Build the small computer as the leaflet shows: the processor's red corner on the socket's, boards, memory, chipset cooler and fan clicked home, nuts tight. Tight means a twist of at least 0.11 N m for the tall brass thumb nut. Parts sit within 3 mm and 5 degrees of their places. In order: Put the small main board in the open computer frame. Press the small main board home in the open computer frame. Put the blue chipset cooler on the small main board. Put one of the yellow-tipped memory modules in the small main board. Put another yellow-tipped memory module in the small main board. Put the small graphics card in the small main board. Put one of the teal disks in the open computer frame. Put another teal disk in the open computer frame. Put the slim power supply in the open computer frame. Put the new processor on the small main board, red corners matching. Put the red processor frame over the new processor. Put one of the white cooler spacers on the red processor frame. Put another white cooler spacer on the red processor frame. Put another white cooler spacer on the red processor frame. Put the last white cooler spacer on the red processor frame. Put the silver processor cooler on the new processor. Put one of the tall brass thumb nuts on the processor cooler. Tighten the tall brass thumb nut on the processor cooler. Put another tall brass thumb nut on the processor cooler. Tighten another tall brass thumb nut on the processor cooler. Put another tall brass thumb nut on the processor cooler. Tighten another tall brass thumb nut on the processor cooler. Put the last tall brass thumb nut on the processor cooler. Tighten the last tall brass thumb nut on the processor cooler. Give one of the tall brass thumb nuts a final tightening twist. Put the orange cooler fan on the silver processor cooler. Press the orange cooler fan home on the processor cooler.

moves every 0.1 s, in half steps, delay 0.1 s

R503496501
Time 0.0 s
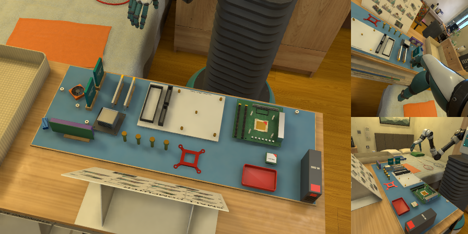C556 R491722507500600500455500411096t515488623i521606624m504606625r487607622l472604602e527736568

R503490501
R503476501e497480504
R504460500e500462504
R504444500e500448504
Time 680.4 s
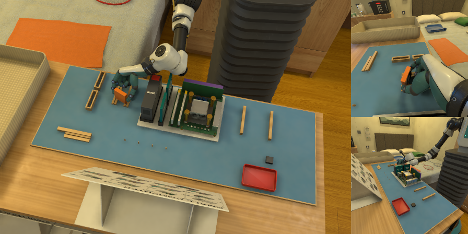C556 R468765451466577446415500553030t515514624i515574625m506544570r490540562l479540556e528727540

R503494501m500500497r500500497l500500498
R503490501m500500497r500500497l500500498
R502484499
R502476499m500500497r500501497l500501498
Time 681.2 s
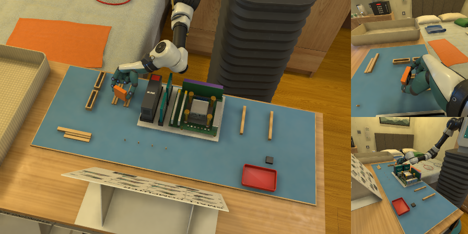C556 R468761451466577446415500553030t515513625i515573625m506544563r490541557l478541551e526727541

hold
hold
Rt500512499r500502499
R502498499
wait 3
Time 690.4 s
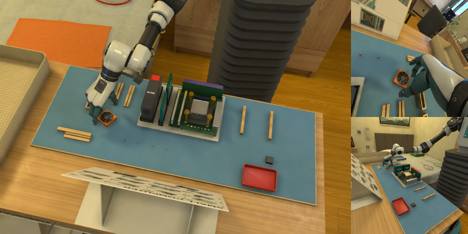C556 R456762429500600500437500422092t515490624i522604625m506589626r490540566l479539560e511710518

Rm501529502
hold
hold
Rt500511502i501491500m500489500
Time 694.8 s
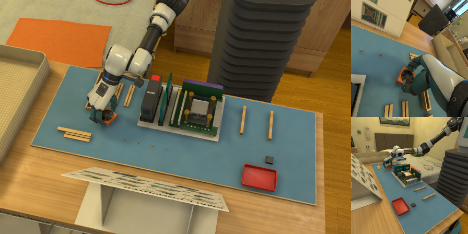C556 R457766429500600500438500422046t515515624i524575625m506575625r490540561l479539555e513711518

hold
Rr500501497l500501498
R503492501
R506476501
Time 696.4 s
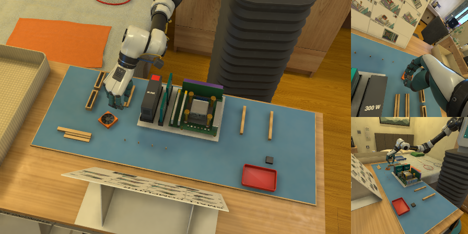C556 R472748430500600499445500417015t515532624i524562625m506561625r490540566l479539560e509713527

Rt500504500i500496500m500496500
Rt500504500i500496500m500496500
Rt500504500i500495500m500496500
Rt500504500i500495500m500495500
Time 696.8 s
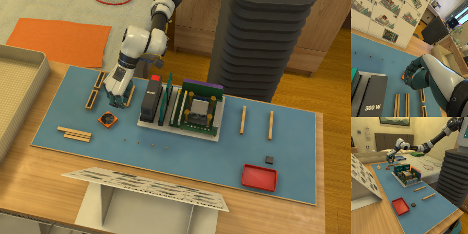C556 R472748430500600499445500417005t515536624i524557625m506556625r490540566l479539560e509713527

Rt500504500i500495500m500495500
R496502500500502500500t500492500i500507500m500509500
R475524497500506500500t500479500i499518500m500521500
R452546492501512502500t500471500i500530500m500527500
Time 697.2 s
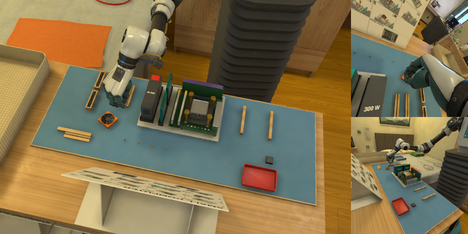C556 R469752429500600500443500418026t515526625i524566626m506567625r490540566l479539560e510712526

R439558489501514502500i500524500m500523500
R443554489500514500500
R461536494500510500500
R483516499499506503500t500498500
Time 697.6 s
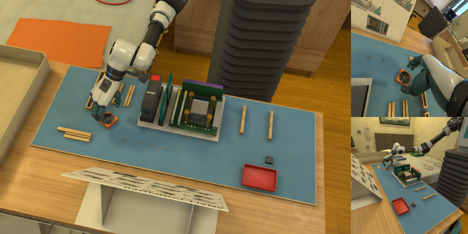C556 R459761427501600500436501423061t515509624i524585625m506585625r490540566l479539560e513711517

R497502502
hold
hold
hold
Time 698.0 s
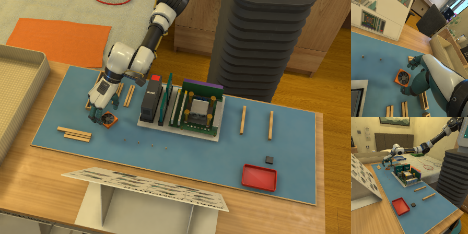C556 R458762427500600500436500424062t515508625i524585625m506585625r490540566l479539560e513711517

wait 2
R503500501
R503514501500498500500
R500530500
R501530502500498500500
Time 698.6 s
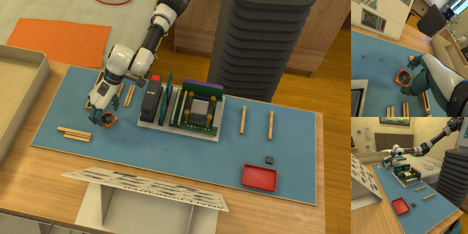C556 R458766427500600500436500423062t515508625i524585625m506585625r490540566l479539560e514711516

R503524501
R503512501
R501506502
hold
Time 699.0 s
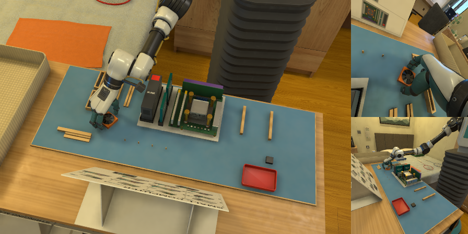C556 R458770427500600500437500423062t515508625i524585625m506585625r490540566l479539560e515712514

hold
R504496502
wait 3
Rt500505500i500495500m500495500
hold
Rt500505500i500495500m500495500
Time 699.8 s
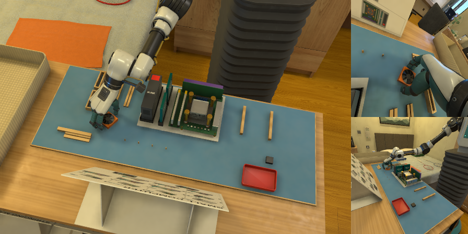C556 R458770427500600500437500423058t515510625i524582625m506583625r490540566l479539560e515712514

Rt500504500i500495500m500495500
Rt500504500i500495500m500495500
Rt500504500i500495500m500495500
Rt500499500i499500500m500495500
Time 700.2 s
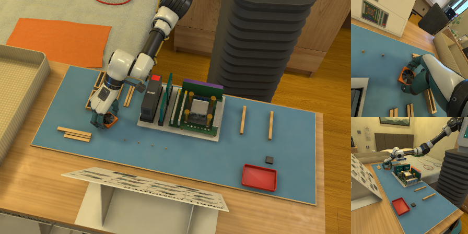C556 R458770427500600500437500423048t515514625i524577626m506577625r490540566l479539560e515712514

Rt500502500i499499500m500499500
Rt500507499i499496499m500498499r500500499l500500499
Rt500514498i500494499m500496499r500500497l500500497
R502490503t501514498i500493499m500495499
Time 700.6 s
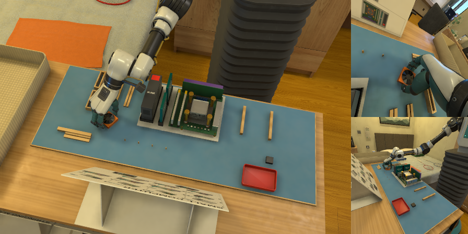C556 R458770427500600500437500423047t515515624i523576625m506576625r490540565l479539559e515712514

R502478503t501514498i500492499m500493499r500500497l501500497
R503474501r500500497l501501498
R503482501l501501498
Rr500500497l500500498
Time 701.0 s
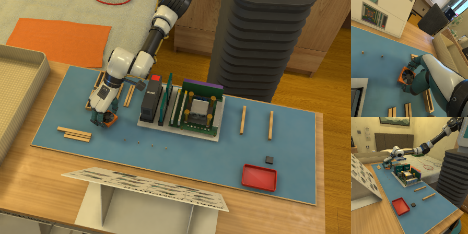C556 R458767427500600500437500423045t515516624i524576625m507576625r490540561l479540555e514711515

hold
Rr500501497l500500498
R502494503
R501486502r500501498l500501498
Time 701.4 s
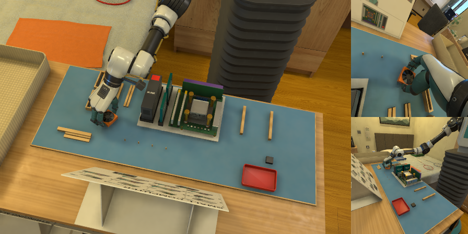C556 R458767427500600500437500423045t515515624i524576625m507576626r490541558l479540553e514711515

R501478502
R504468502
R507464503t502514498r500501499l500501499
R509456504500498500500
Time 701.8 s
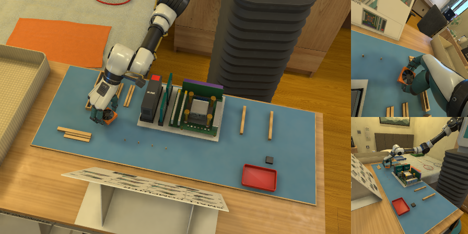C556 R458762427500600500436500423045t515515624i524576625m507576626r490541557l478541552e513711517

R514452503
R525446503499496498500r499501499
R540444503500494500500
R553446504500490500500
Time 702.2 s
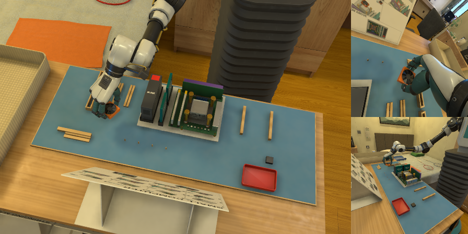C556 R462752428500600500439500421045t516515624i524576625m507576625r490542556l478542551e510711521

R563452505500490500500
R568462506500488500500
R570468505500488500500
R571474504499488498500
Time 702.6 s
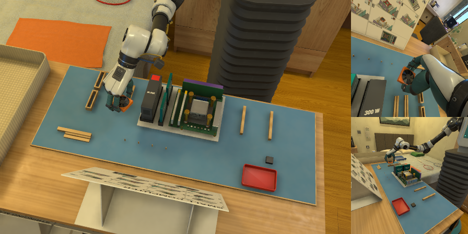C556 R475744429499600499445499416045t516515624i524576625m507576625r489543556l478542551e511713525

R574476505501488497500
R576480504502488499500
R576484504500488500500
R577486506500488500500
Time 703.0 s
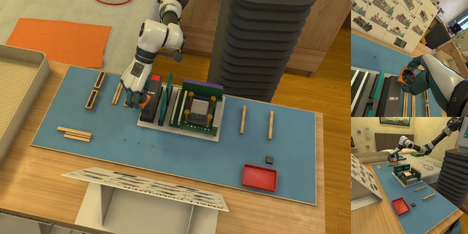C556 R491741429500600499452499412045t516515624i524576625m507576625r489543556l478542551e515717527

R575488507500486500500
R577492506500486500500
R576496504500488500500
R579498504500488500500
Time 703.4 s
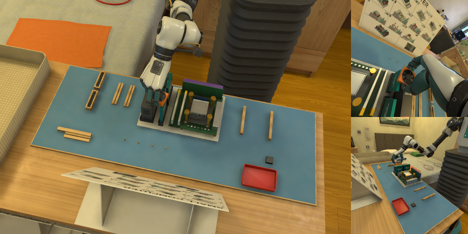C556 R506740431499600499460499408045t516515624i524576625m507576625r489543556l478542551e525723527

R577500506500488500500
R575502507500488500500
R576504504500486500500
R576510504500486500500
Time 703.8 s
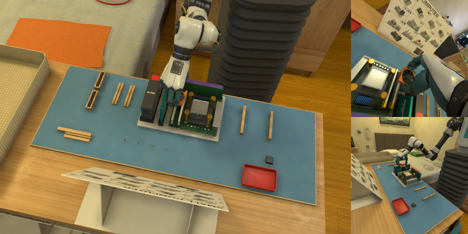C556 R521741432499600499469498405045t516515624i524576625m507576625r489543556l478542551e539728526

R574514505500488500500
R570522505499490498500
R563528505499490498500
R547528503500492500500
